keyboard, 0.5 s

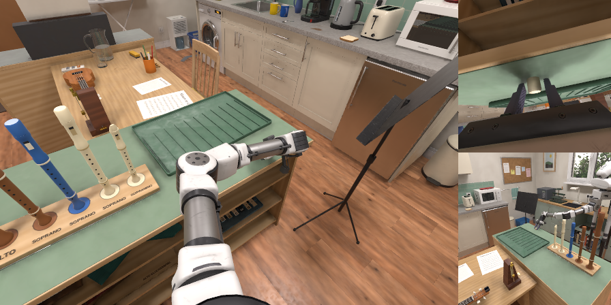R 123 626 666, -41 72 56, -81 0 -58, 37. Base. Camera 645, 0 69 73, 100 0 0

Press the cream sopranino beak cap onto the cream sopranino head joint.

> x37
